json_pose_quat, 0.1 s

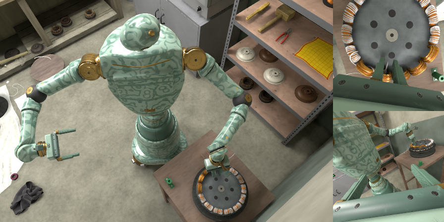R 350 -345 319, -22 96 -18, 97 20 -13, 110. L 500 316 130, 27 6 -96, 14 -99 -2, 21. Base. Camera 809 109 1380, -48 -1 -88, 6 100 -5
{"right": {"position": [0.350, -0.345, 0.319], "rotation": [0.527, -0.517, -0.569, -0.362], "gripper": 0.110}, "left": {"position": [0.500, 0.316, 0.130], "rotation": [0.021, -0.988, -0.068, -0.139], "gripper": 0.021}, "base": [0.000, 0.000, 0.000]}

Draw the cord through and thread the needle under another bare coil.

{"left": {"position": [0.498, 0.316, 0.119], "rotation": [0.021, -0.987, -0.068, -0.141]}}
